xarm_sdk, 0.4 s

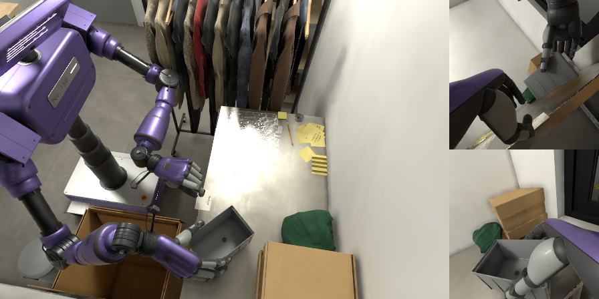R 895 -529 145, 53 55 -65, 71 -70 -1, 151, tips 25 -8 219, 36 169 220, 7 170 220, -23 170 214, -49 179 180. L 789 -305 56, 73 -22 -65, -62 19 -76, 20, tips 28 -48 199, 30 -112 198, 11 -76 129, -17 -71 116, -37 -68 104. Camera 996 -789 1287, -9 52 -85, 99 16 -1
right.set_servo_cartesian([894.7, -529.0, 144.5, -179.3, -49.8, 44.7])
right.set_gripper_position(762)
right.move_thumb(25.4, -7.6, 218.9)
right.move_index(36.3, 169.0, 219.5)
right.move_middle(6.6, 169.5, 220.4)
right.move_ring(-22.7, 169.6, 213.7)
right.move_little(-48.8, 179.3, 180.3)
left.set_servo_cartesian([789.1, -304.6, 55.7, -130.2, 0.2, -106.7])
left.set_gripper_position(100)
left.move_thumb(28.4, -48.0, 199.0)
left.move_index(29.5, -111.7, 197.8)
left.move_middle(11.2, -75.9, 129.4)
left.move_ring(-17.5, -70.6, 115.7)
left.move_little(-37.3, -68.1, 104.2)

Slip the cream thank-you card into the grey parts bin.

right.set_servo_cartesian([894.6, -529.3, 145.3, -179.5, -50.1, 44.7])
right.set_gripper_position(689)
right.move_thumb(25.9, 17.3, 223.0)
right.move_index(35.3, 148.2, 222.2)
right.move_middle(7.0, 161.1, 220.4)
right.move_ring(-22.6, 166.6, 214.0)
right.move_little(-48.8, 178.6, 181.0)
left.set_servo_cartesian([759.8, -303.1, 30.4, -120.1, 0.0, -104.1])
left.set_gripper_position(97)
left.move_thumb(28.9, -47.2, 198.4)
left.move_index(30.6, -107.2, 196.9)
left.move_middle(10.8, -75.7, 126.2)
left.move_ring(-17.4, -70.9, 112.8)
left.move_little(-37.0, -69.1, 101.2)
